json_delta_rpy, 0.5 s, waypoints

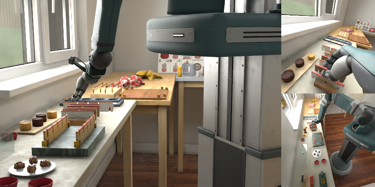R 185 -659 115, 47 -28 -84, -45 -89 5, 12, tips 15 34 124, 21 60 125, 4 61 125. Base. Camera 517 753 356, -39 -91 -16, -92 40 -1

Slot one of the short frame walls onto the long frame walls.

{"arm": {"position": {"x": -35.3, "y": -20.4, "z": -34.4}, "rotation": {"roll": -1.2, "pitch": 0.2, "yaw": -2.5}, "thumb": {"thumb_x": 0.2, "thumb_y": 0.0, "thumb_z": 0.0}, "index": {"index_x": 0.0, "index_y": 0.1, "index_z": 0.0}}}
